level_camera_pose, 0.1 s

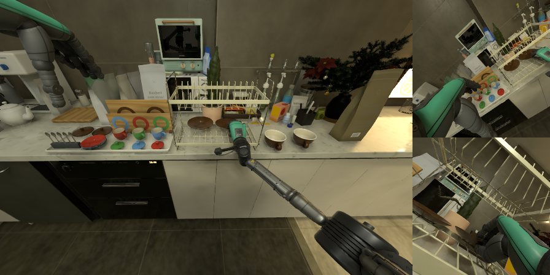R 124 381 613, -5 49 87, -2 -87 49, 0, tips 14 36 124, 24 51 124, 3 50 125, -10 42 57, -22 41 52. L -250 75 282, 0 99 17, 0 17 -99, 96, tips 15 12 123, 21 -106 124, 4 -106 125, -13 -107 122, -28 -104 102. Base. Head 0 30. Camera 472, 0 59 81, 100 0 0
R531595403495549587498413549000t500500500i500500500m500500500r500500500l500500500 L438519320500599517500517401096t500500500i500500500m500500500r500500500l500500500 B500500500 E500500

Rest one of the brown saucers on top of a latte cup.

R531594403495544590498410544000t503521491i498492496m502491494r499500499
